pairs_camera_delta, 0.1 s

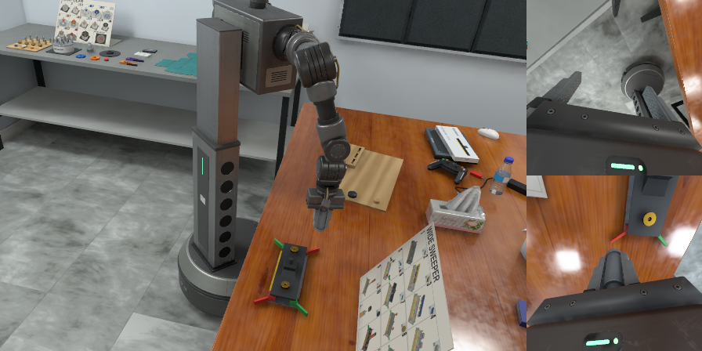R 184 153 1402, -7 85 53, -100 -3 -9, 24. L -15 -655 2308, -7 85 53, 55 47 -69, 110. Base. Camera 975, 7 -85 -53

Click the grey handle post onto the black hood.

R: position x=-33 y=+21 z=-37 rotation rx=-0.3 ry=+2.5 rz=+1.7 grip=-24 | L: position x=+0 y=+0 z=+0 | base forward=+0 left=+0 turn_left=+0.0
